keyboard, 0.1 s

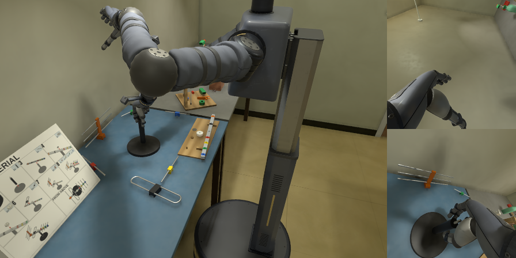R -237 650 1049, 0 100 0, -54 0 84, 35, tips 15 22 124, 23 72 126, 6 72 126, -10 42 58, -22 41 52. L -299 247 976, -71 61 35, -2 48 -88, 96, tips 15 12 123, 21 -106 124, 4 -106 125, -13 -107 122, -28 -104 102. Camera 792, 0 55 84, 100 0 0

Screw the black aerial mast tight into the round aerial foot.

R> q12 z2 ring 0 -1 5 little 0 0 2
